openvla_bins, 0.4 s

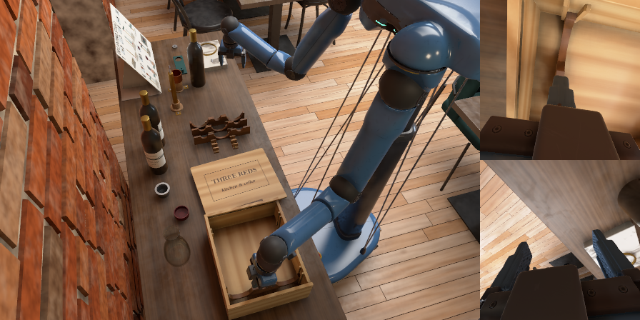R -33 -444 1737, 4 45 89, -99 -12 10, 91. L 53 385 1184, -16 64 75, -27 -76 59, 0. Base. Camera 1264, 0 -61 -79

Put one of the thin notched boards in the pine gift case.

128 128 128 128 128 128 247 106 78 117 129 97 119 57 128 128 128
